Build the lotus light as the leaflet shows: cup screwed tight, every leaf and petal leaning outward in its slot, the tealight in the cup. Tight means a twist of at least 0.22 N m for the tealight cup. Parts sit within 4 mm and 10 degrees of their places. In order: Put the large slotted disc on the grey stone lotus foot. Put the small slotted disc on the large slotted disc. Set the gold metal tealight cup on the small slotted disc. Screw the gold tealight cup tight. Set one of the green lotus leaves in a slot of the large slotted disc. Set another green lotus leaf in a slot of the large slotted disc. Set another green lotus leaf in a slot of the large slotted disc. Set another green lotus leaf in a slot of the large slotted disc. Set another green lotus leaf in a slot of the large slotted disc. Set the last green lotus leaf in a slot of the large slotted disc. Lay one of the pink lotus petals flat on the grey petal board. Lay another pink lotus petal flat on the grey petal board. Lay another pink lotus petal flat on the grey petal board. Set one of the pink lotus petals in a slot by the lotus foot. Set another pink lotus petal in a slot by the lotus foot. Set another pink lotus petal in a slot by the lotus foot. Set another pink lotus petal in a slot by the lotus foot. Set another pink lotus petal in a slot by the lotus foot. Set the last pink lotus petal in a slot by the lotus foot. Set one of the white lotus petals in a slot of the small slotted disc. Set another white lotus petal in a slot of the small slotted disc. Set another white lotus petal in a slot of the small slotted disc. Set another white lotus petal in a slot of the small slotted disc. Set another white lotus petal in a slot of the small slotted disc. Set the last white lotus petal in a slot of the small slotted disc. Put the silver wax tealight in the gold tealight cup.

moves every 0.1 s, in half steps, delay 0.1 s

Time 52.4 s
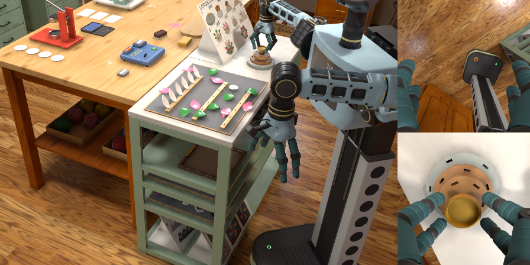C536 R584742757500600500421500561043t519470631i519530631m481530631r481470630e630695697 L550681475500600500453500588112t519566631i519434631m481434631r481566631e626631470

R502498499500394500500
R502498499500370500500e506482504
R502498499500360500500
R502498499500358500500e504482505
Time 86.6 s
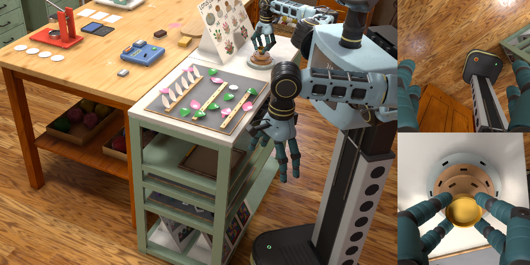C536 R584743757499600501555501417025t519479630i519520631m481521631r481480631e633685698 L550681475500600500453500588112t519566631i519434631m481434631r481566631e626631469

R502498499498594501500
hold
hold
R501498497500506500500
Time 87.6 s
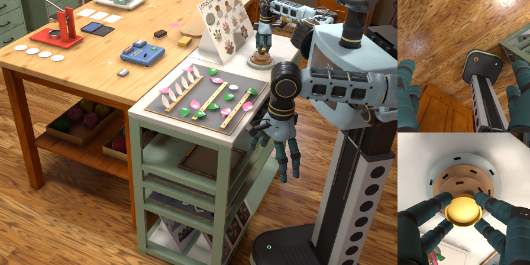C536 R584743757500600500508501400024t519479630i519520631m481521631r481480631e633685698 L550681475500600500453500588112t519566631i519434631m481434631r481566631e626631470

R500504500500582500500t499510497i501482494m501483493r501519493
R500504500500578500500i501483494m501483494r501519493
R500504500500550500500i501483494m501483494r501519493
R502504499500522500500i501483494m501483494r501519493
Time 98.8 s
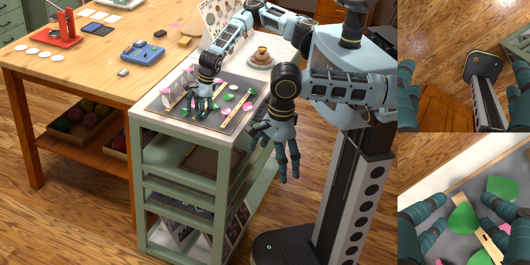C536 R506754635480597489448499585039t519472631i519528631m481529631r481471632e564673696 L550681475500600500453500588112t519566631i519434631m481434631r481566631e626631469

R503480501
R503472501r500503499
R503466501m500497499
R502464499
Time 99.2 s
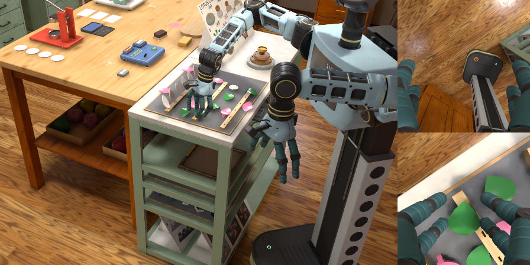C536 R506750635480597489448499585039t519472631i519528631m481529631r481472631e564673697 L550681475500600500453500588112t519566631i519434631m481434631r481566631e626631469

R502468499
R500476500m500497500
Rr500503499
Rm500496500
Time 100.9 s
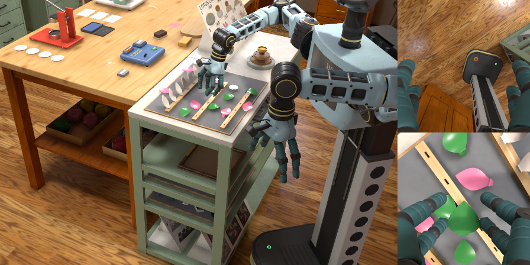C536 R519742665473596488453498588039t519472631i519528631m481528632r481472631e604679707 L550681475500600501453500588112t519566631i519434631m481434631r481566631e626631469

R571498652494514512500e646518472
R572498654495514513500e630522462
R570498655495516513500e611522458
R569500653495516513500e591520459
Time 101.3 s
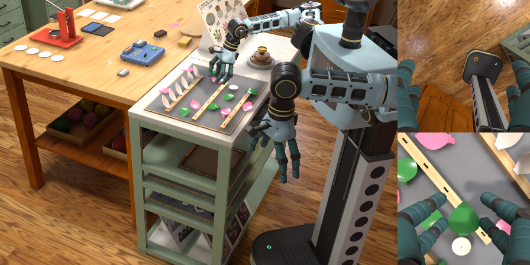C536 R530742690466593487460498592039t519472631i519528631m481528631r481472631e627682702 L550681475500600500453500588112t519566631i519434631m481434631r481566631e626631470

R569500653494516512500e567520464
R571500652494514512500e551500473
R571498652494512512500m500495498e533496482
R568498651494512512500
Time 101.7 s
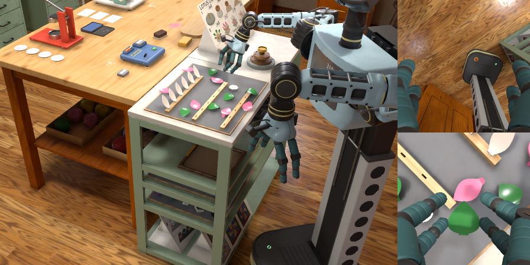C536 R541742714458590487468499595039t519472631i519528631m481528631r481472631e637684697 L550681475500600500453500588112t519566631i519434631m481434631r481566631e626631470

R566498648496512511500
R560498635497510508500
R555500620499508507500r500506498
R545502603498506505500
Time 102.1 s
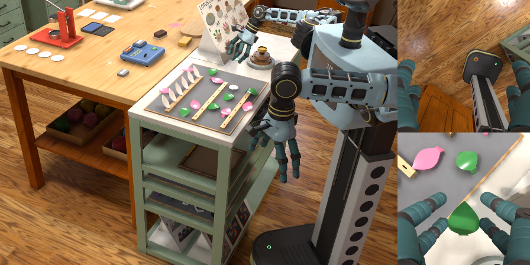C536 R552741737453587487474501596039t519472631i519528631m481528631r481472631e636685697 L550681475500600500453500588112t519566631i519434631m481434631r481566631e626631469

R538508584
R525520557
R513530532m500495500r500505499e482518504
R505528511502502499500
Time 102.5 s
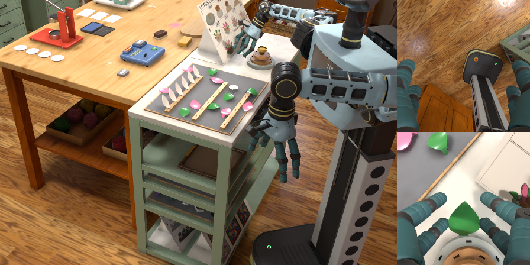C536 R558743750450586486475501597039t519472631i519528631m481528631r481472631e632687699 L550681475500600500453500588112t519566631i519434631m481434631r481566631e626631469

R501516502
hold
Rm500494499r500505500
hold
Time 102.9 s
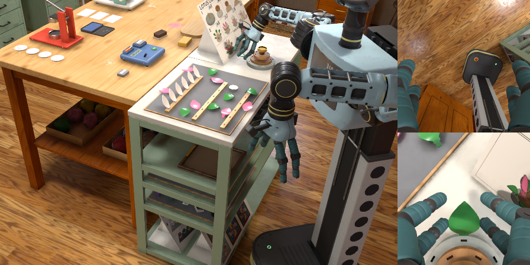C536 R558746751450586487476501597039t519472631i519528631m481529631r481472631e631688699 L550681475500600500453500588112t519566631i519434631m481434631r481566631e626631470

hold
R510500502m500494499
R520500504503500501500
R526500503
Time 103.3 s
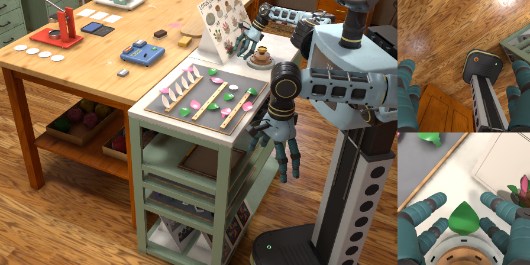C536 R558746751451586487476501597039t519472631i519528631m481528631r481472631e632688698 L550681475500600500453500588112t519566631i519434631m481434631r481566631e626631470

R526500503503498501500m500494499
R519504502503498501500
R510508502
R504512500
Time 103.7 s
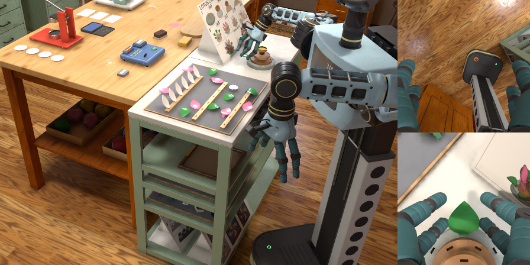C536 R562747752450586488475499597039t519472631i519528631m481528631r481472631e634688697 L550681475500600500453500588112t519566631i519434631m481434631r481566631e626631470

R502512499
R502510499r500506499
R502510499
hold
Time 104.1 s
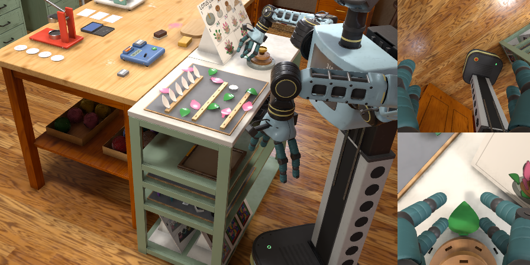C536 R562749752450586488475499597039t519472631i519528631m481528631r481472631e633689697 L550681475500600500453500588112t519566631i519434631m481434631r481566631e626631470

R502504499
hold
hold
hold
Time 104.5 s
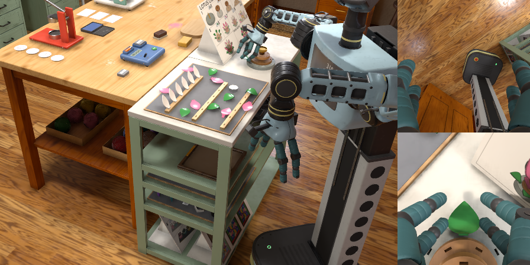C536 R562750752450586488475499597039t519472631i519528631m481528631r481472631e633689697 L550681475500600500453500588112t519566631i519434631m481434631r481566631e626631470

R502502499
R502506499r500506498
R502508499
R502508499m500493499
R502506499
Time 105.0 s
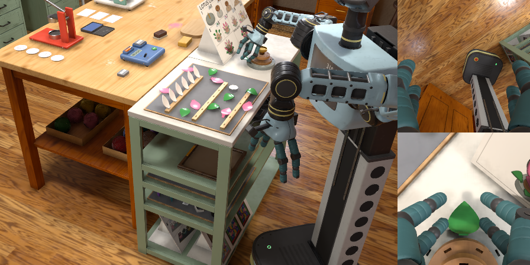C536 R562751752450586488475499597039t519472631i519528631m481528631r481472631e633690697 L550681475500600500453500588112t519566631i519434631m481434631r481566631e626631470

Rt500495500i500505500m500498499r500501499
Rm500499499
Rt500496500i500504500m500500499r500500499
Rm500501499r500500501
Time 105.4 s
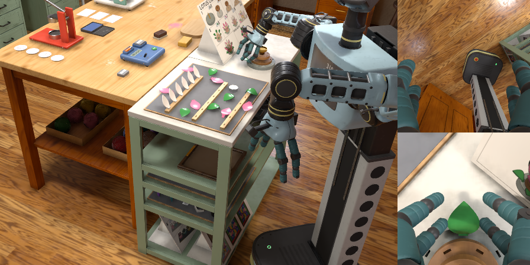C536 R562752752450586488475499597047t519468631i519532631m481529631r481471630e633690697 L550681475500600500453500588112t519566631i519434631m481434631r481566631e626631470

Rr500499501
Rm500501500
Rm500502501r500498500
Rm500503501r500498500
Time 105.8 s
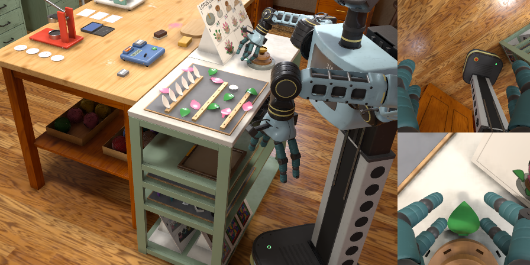C536 R562752752450586488475499597048t519468631i519532631m481530630r481470631e633690697 L550681475500600500453500588112t519566631i519434631m481434631r481566631e626631470

hold
hold
R499474498r500499500
R492452493t500498500i500502500m500503500r500497500
R471446476505492496500
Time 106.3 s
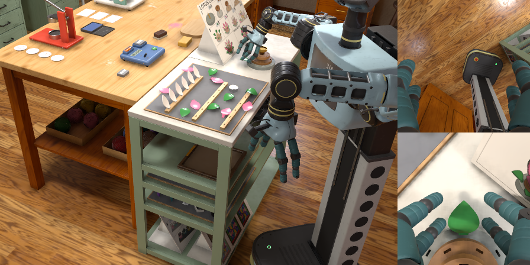C536 R562749752450586489475499597048t519467631i519532631m481532631r481468631e634688697 L550681475500600500453500588112t519566631i519434631m481434631r481566631e626631470

R444456456507482492500i500502500m500502500e488476512
R418470440511468486500e467474523
R405482432514458482500e449474529
R402486429516452479500e432470535
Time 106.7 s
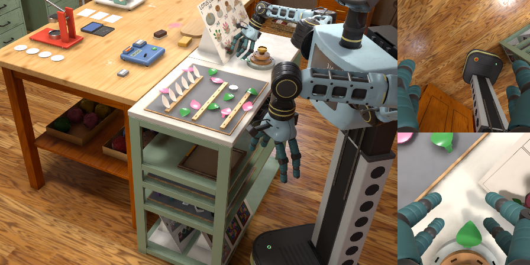C536 R551743744458590487462496592051t519466631i519534631m481534631r481466631e630684700 L550681475500600500453500588112t519566631i519434631m481434631r481566631e626631470

R404488429516448477500e421470533
R407488431512448479500e413474531
R411490434510450480500e406480525
R418490440507456483500
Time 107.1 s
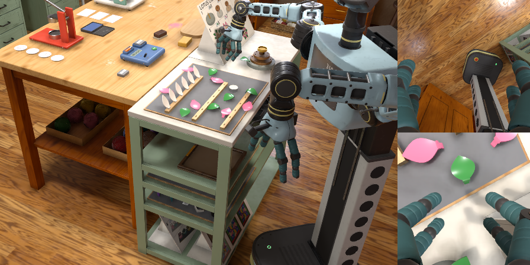C536 R536742734474595484437496577051t519466631i519534631m481534631r481466631e617680705 L550681475500600500453500588112t519566631i519434631m481434631r481566631e626631470

R424490443505462487500
R434496450504470489500
R446504457501480493500
R464518471501488497500
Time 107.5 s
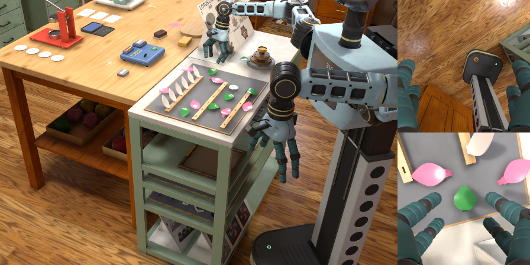C536 R524741725484597482423499564051t519466631i519534631m481534631r481466631e604677707 L549681475500600500453500588112t519566631i519434631m481434631r481566631e626631469

R481526484
R494524492500498500500
hold
hold
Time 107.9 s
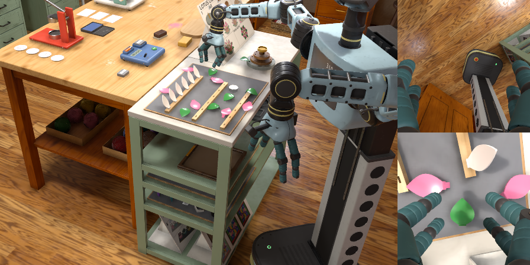C536 R522745723485597482422500562051t519466631i519534631m481534631r481466631e600677707 L550681475500600500453500588112t519566631i519434631m481434631r481566631e626631469

hold
hold
R507514501
R511530504
R511542504499500503500
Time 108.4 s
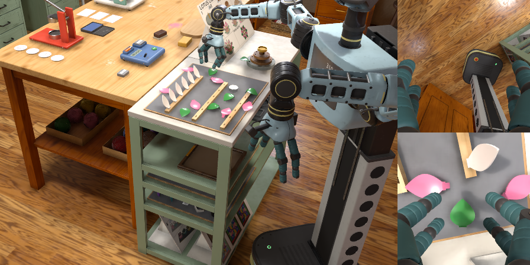C536 R522747723485597482422500562051t519466631i519534631m481534631r481466631e600677707 L550681475500600500453500588112t519566631i519434631m481434631r481566631e626631469

R507544501
R504538500e496508500
R503530501e491508500
R503518501e497508499
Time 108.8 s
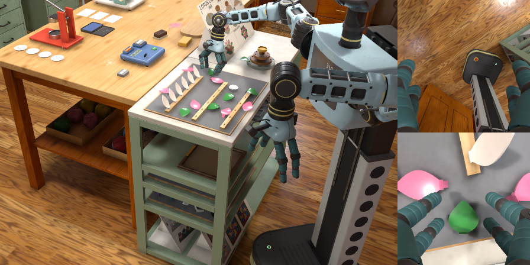C536 R523754724484597481422499562051t519466631i519534631m481534631r481466631e600678707 L550681475500600500453500588112t519566631i519434631m481434631r481566631e626631470

hold
hold
Rt500505500i500495500m500495500r500505500
hold
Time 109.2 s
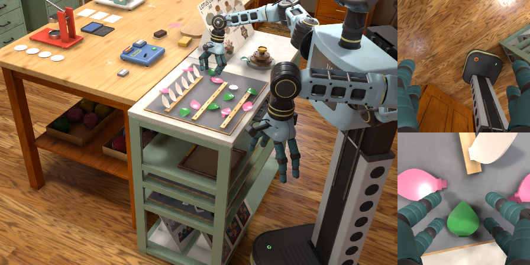C536 R523755724484597481422499562050t519467631i519533631m481534631r481466631e599678707 L550681475500600500453500588112t519566631i519434631m481434631r481566631e626631470

Rt500505500i500495500m500495500r500505500
Rt500502500
Rt500505499i500492499m500492499r500508499
Rt500502499i500496499m500497499r500503499
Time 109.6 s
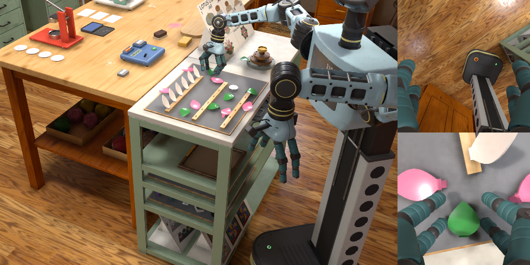C536 R523755724484597481422499562040t519472631i519528631m481529631r481471631e599678707 L550681475500600500453500588112t519566631i519434631m481434631r481566631e626631470

Rt500505499i500492498m500492498r500508498
Rt500499501i500502500m500499500r500501500
hold
hold
Ri500503501m500499500
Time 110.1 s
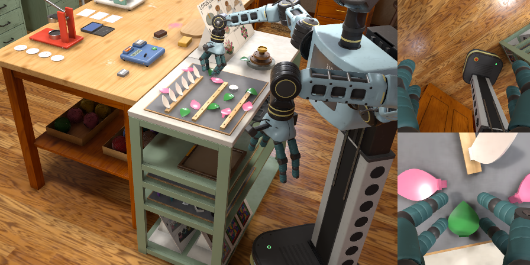C536 R523755724484597481422499562036t519473631i519526631m481529631r481471631e599678707 L550681475500600500453500588112t519566631i519434631m481434631r481566631e626631470

hold
R503494496502498499500r500502500
R503490496m500498500
R503482496
R502476499r500503500
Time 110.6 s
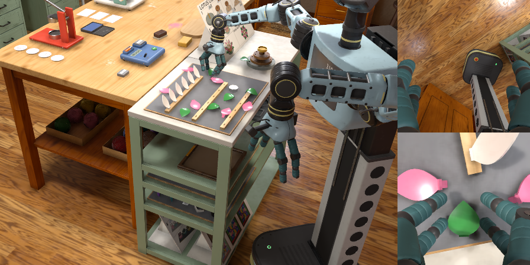C536 R523754724484597482421499562039t519473631i519528631m481529631r481471631e600678707 L550681475500600500453500588112t519566631i519434631m481434631r481566631e626631470

R502470499
R502464499
R502466499m500497500
R502470499
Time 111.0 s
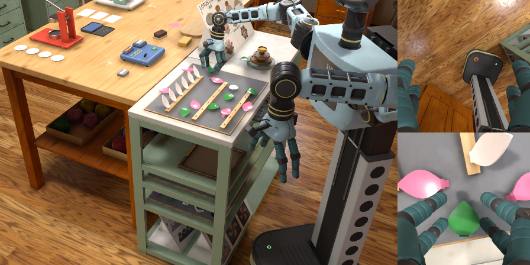C536 R523749724484597482421499562039t519473631i519528631m481529631r481472631e601678707 L550681475500600500453500588112t519566631i519434631m481434631r481566631e626631470

R502480499
R504488498499500498500m500497499
hold
hold
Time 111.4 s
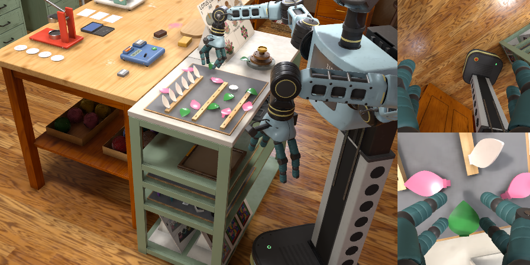C536 R523746724485597482421499562039t519473631i519528631m481528632r481472631e601677707 L550681475500600500453500588112t519566631i519434631m481434631r481566631e626631470

Rm500497499r500503499
hold
R504484500r500504499
R511458504m500496499
R520432508499508498500
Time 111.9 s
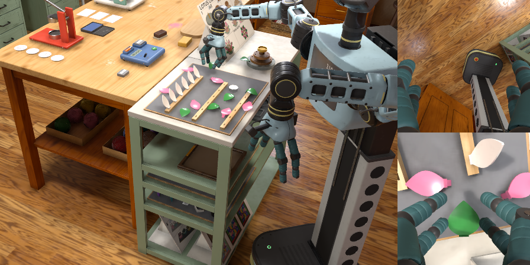C536 R523745724485597482421500562039t519473631i519528631m481528631r481472631e602677707 L550681475500600500453500588112t519566631i519434631m481434631r481566631e626631470

R530412512498522492500
R542412518499542483500e520498499
R553422523499560474500
R562440528501574469500
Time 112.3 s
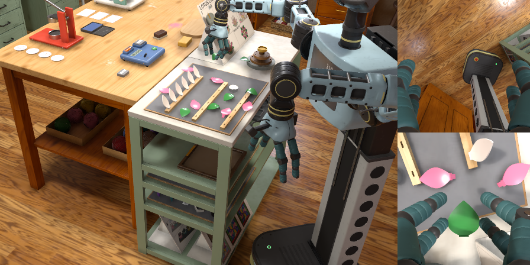C536 R528732726488598483430504572039t519473631i519528631m481528631r481472631e606676707 L550681475500600500453500588112t519566631i519434631m481434631r481566631e626631469

R568458532501582466500
R571472533506588466500m500496500
R570482531508590465500r500504499
R570490531510590466500e519490498
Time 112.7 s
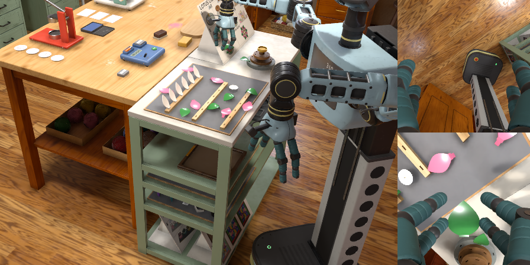C536 R538726731498599487470512595039t519473631i519528631m481528631r481472631e610674707 L550681475500600500453500588112t519566631i519434631m481434631r481566631e626631469

R567496530513590467500e513496498
R565498529517590470500
R562498528519590471500
R561500526522590472500r500504500
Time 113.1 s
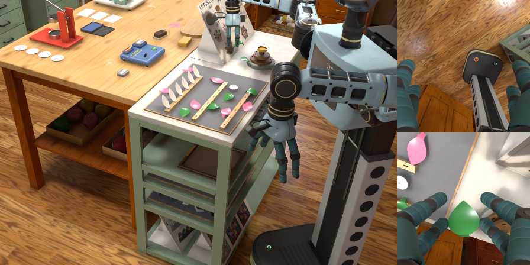C536 R549725736511599491522506597039t519473631i519528631m481528631r481472631e612673707 L550681475500600500453500588112t519566631i519434631m481434631r481566631e626631470

R561500526525590473500e508472498
R561500526527590474500
R559498527530590475500m500495499r500505499
R559498527533590476500e507468497
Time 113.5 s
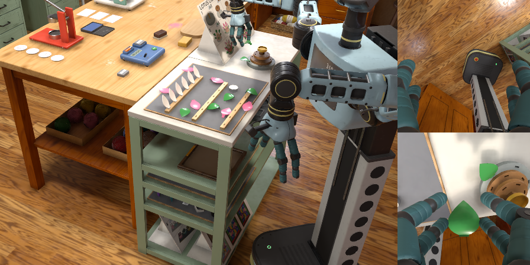C536 R559725740523597496566488574039t519473631i519528631m481528631r481472631e614669706 L550681475500600500453500588112t519566631i519434631m481434631r481566631e626631470

R559498527535588476500
R559500527538588477500
R559500527541586480500
R559500527546584480500e500466496
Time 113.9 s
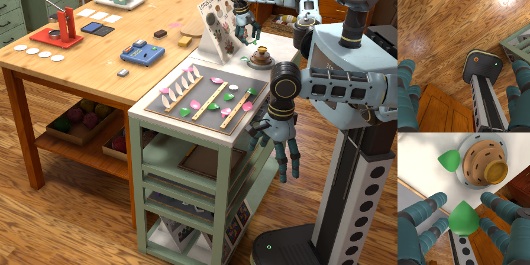C536 R568725745535594500589467530039t519473631i519528631m481528631r481472631e615665706 L550681475500600500453500588112t519566631i519434631m481434631r481566631e626631469

R561500526549584481500e502468495
R561500526549582481500e502476495
R562498528552580484500e505488497
R565500529553578486500
